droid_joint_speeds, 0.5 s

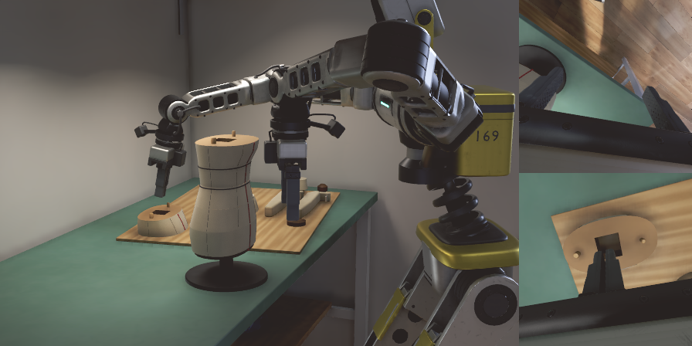R joints 92 41 -103 65 -92 72 42, 596 -324 105, 19 -6 -98, -30 -95 0, 3. L joints 132 54 -125 132 -71 76 -112, 320 200 199, 0 0 -100, 0 100 0, 110. Torso joints 379. Base. Camera 428 1486 524, -4 -98 -20, -100 4 0

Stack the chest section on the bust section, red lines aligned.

[-0.07, -0.02, 0.00, -0.09, 0.00, -0.06, -0.07, 0.94, 0.00, 0.00, 0.00, 0.00, 0.00, 0.00, 0.00, 0.00, 0.000, 0.000, 0.000, 0.000]
